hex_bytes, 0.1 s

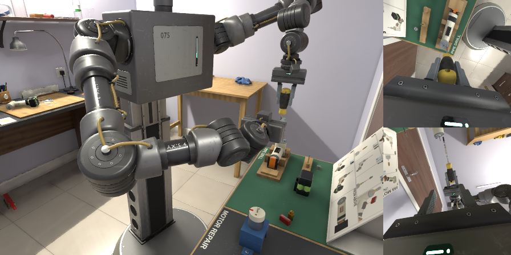R 247 257 665, 55 6 83, -84 0 55, 54. L 350 253 847, 0 100 0, -91 0 42, 33. Base. Camera 1291, 0 39 92, 100 -1 0

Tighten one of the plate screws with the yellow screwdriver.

8008008008008008008158067FE7FF7FD800527CB6800800800
